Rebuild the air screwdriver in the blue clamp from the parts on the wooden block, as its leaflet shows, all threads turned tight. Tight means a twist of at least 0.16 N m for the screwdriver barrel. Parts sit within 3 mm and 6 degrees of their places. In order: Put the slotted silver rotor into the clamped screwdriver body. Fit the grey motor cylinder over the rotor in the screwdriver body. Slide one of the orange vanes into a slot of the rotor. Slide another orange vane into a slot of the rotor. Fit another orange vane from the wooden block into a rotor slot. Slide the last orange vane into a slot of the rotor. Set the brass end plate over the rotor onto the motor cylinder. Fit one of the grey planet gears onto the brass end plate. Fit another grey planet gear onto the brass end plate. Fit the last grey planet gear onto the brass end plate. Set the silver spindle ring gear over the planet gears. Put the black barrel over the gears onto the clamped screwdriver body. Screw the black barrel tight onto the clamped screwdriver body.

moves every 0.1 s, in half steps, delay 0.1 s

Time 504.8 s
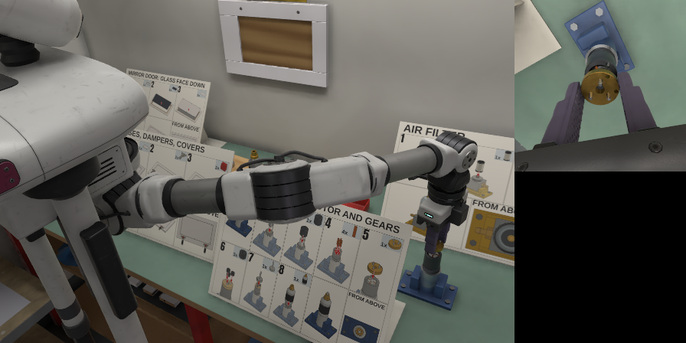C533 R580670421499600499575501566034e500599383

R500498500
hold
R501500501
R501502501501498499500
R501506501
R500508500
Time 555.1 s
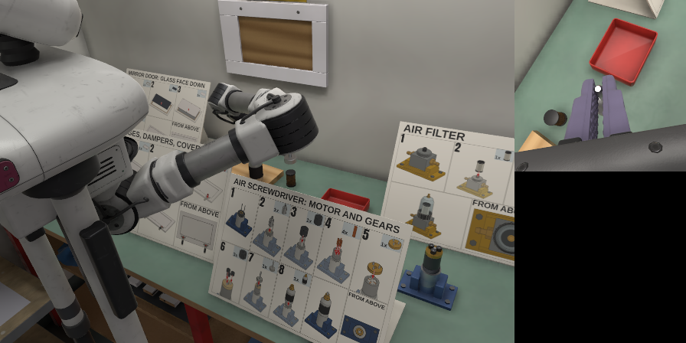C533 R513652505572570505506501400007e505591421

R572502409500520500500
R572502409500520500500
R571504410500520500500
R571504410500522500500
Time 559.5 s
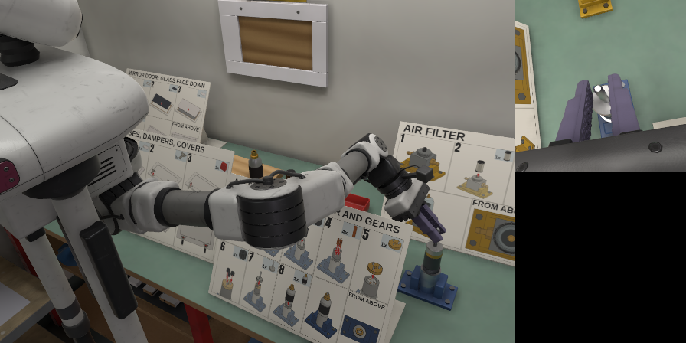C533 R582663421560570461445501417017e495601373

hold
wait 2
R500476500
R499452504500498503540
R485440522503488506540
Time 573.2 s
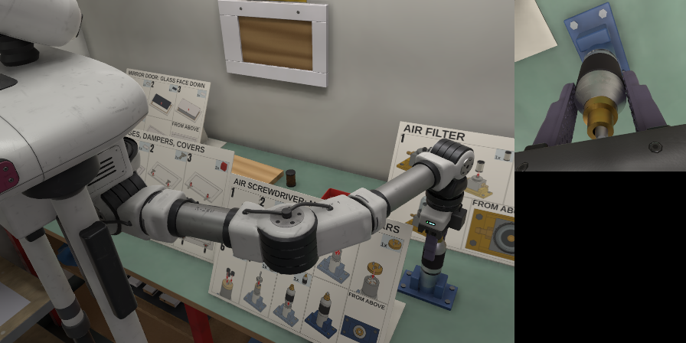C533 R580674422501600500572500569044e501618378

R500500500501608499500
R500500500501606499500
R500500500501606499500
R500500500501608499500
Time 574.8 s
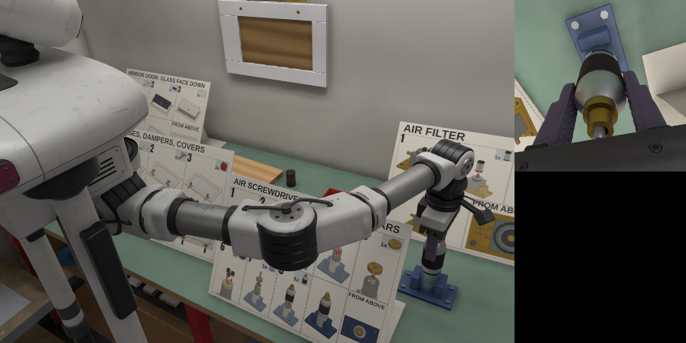C533 R581674421501600500430500428044e501616378

R497502503500608500500
R499502501501608499500
R499502501501600499500
R500502503500564500500
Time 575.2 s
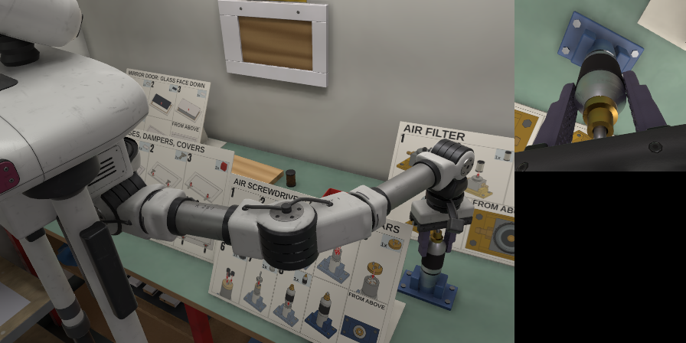C533 R580674421501600499400501498044e501616378

hold
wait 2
R500500500500500500500
hold
hold
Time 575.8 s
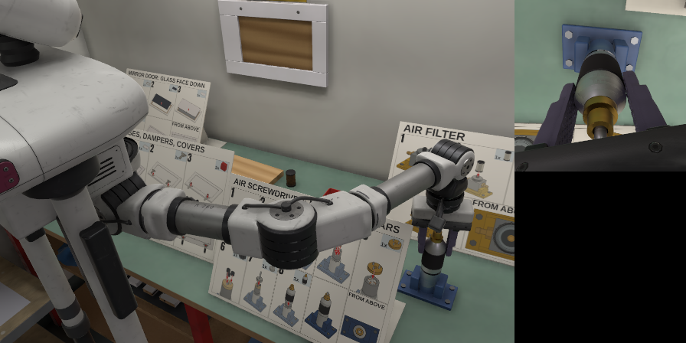C533 R580674421500600499404501526044e501616378

hold
R501500501500500500510
R500500500500500500505
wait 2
R500500500500482500500
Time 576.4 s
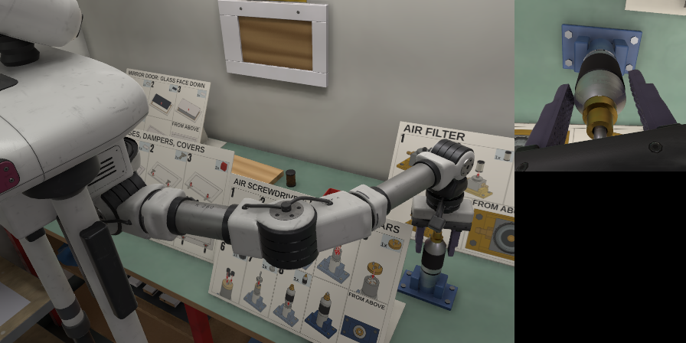C533 R580674421500600499404501526054e501616378

R499502501500442500500
R500502503500408500500
R501502501500394500500
R500500500500392500500
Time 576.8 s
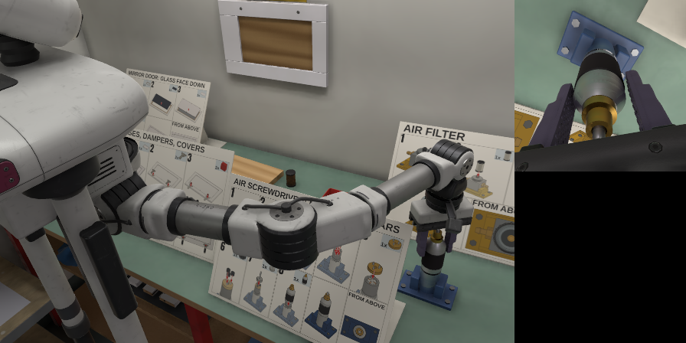C533 R580675422501600500402501481049e501616378

R499500499500392500500
R500500500500392500500
R500500500500390500500
R499500501500390500500
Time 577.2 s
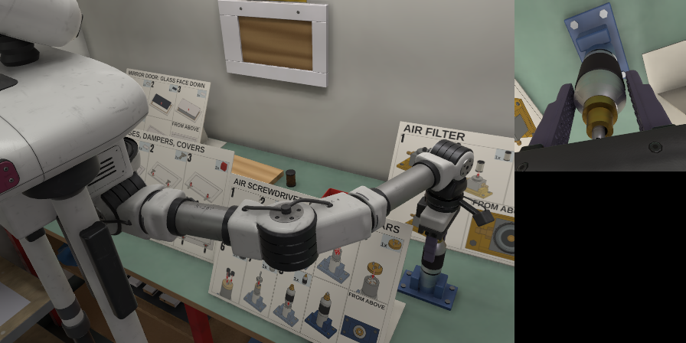C533 R580675422501600500444500417049e501616378

R500500500500392500500
R500500500500392500500
R500500500500392500500
R500500500500392500500
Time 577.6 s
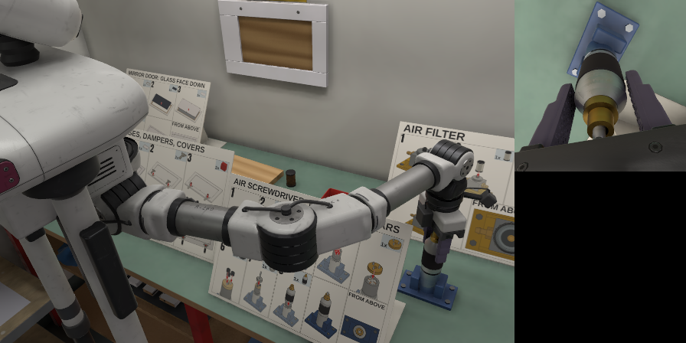C533 R580675422501600500519500402049e501617378

R501500501500392500500
R501500501500390500500
R500500500499390499500
R500498500499392499500
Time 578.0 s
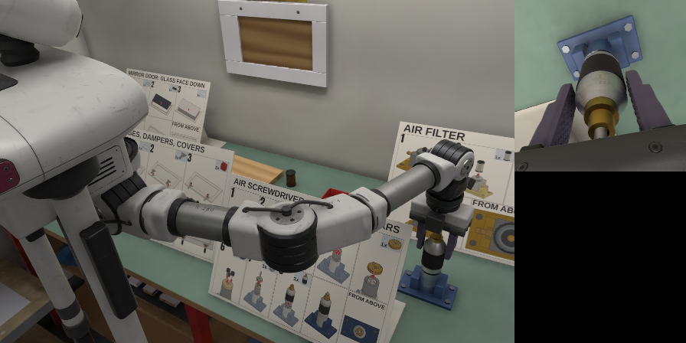C533 R580675422501600500583500445049e501617378

R500498500500392500500
R500500500500392500500
R500500500500392500500
R500500500499392501500
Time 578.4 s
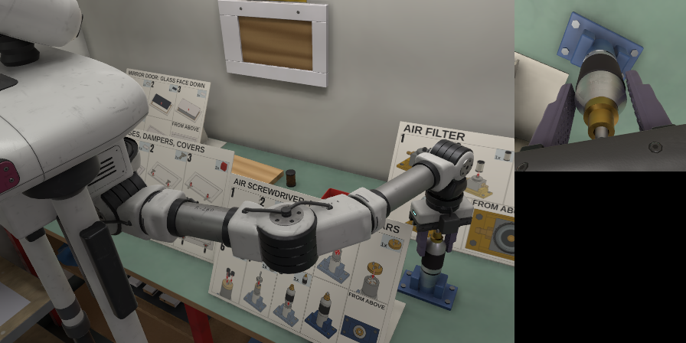C533 R580675422501600500598499519049e501617378

R500500500499390501500
R500500500500390500500
R500500500500392500500
R500500500500392500500
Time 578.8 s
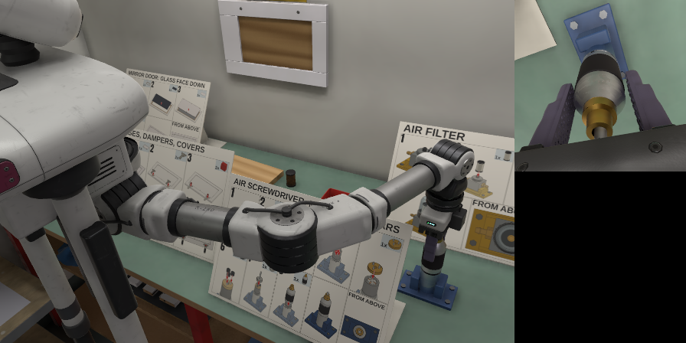C533 R580674422501600500555499583049e501618378

R500500500500392500500
R500500500500408500500
R500500500500448500500
R500500500
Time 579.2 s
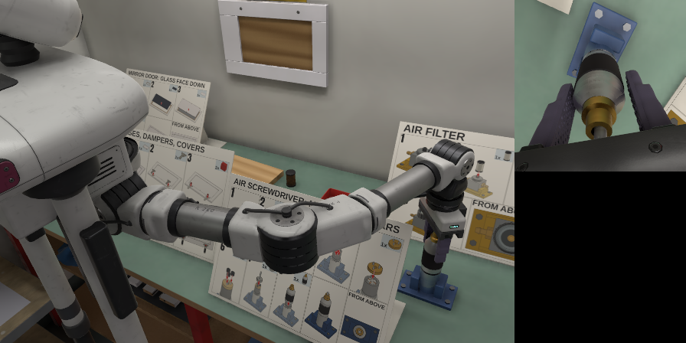C533 R580674422500600500489500599049e501618378

R500500500500498500500
R500500500500500500485
hold
hold
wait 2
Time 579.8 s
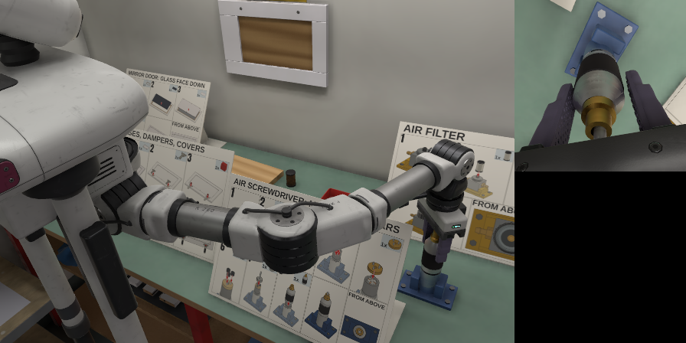C533 R580674422500600500486500599049e501618378

hold
R499500501500516500500
R499500501500556500500
R499500501500592500500
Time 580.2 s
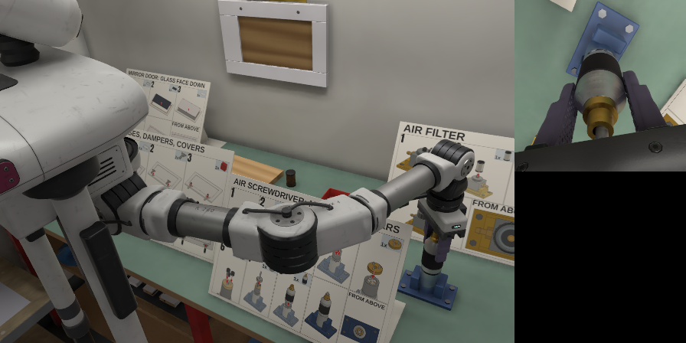C533 R580675421500600500491500600044e501618378

R499500501500608500500e499504499
R499500501500610500500
R499500501500610500500
R499500501500610500500
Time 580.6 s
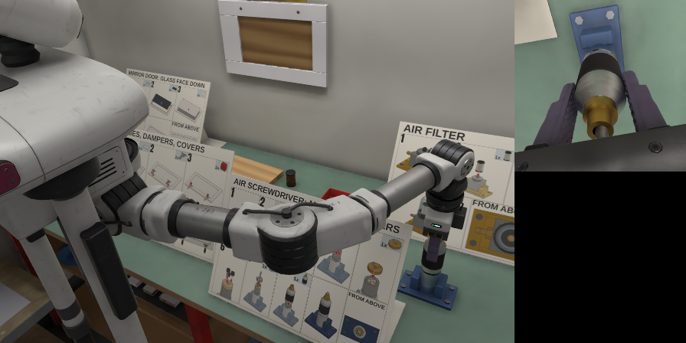C533 R580675421501600500558500582044e501618378

R499500501500610500500
R499500501500610500500
R499500501500610500500
R499500501501610499500
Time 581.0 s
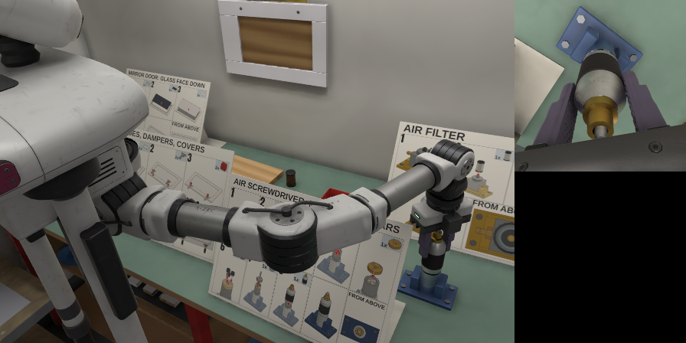C533 R580675422501600500599499517044e501617378

R499500501501610499500
R499500501500610500500e497504497
R499500501500610500500
R499500501500610500500
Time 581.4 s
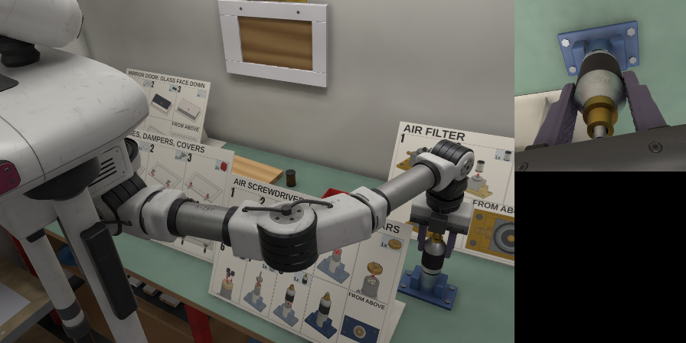C533 R580675422501600500582499442044e501617378

R499500501500610500500
R499500501500610500500
R499500501500610500500
R499500501500610500500
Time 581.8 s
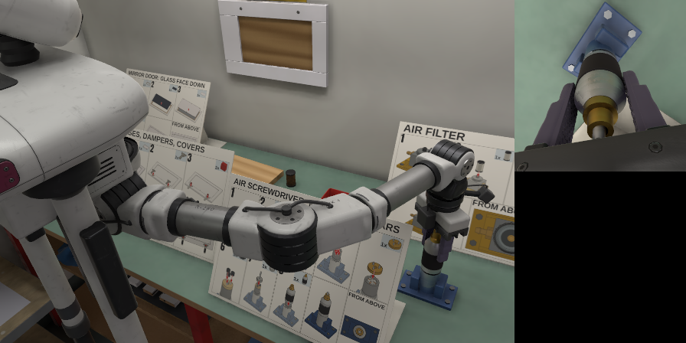C533 R580675421501600500517500401044e501617378

R499500501500610500500
R499500501500610500500
R499500501500610500500
R499500501500608500500e499504499
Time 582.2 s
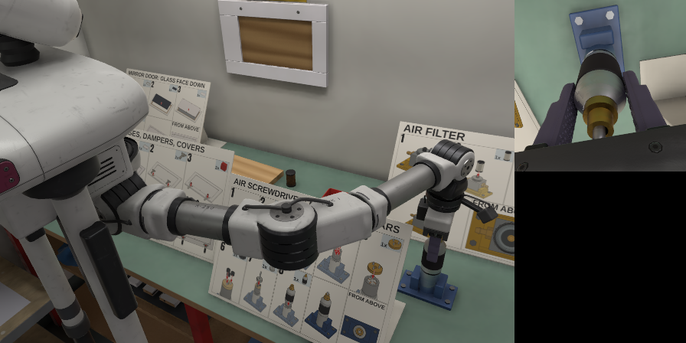C533 R580675421500600500442500418044e501616378

R499500501500608500500
R499500501500610500500
R499500501500610500500
R499500501500594500500
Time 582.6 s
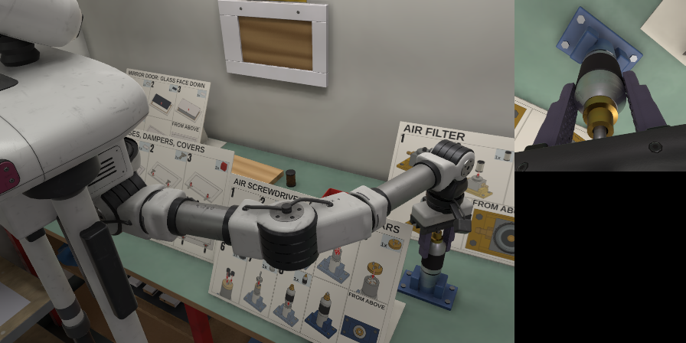C533 R580675421500600500401500483044e501616378

R499500501500554500500
hold
hold
R499500501500500500510
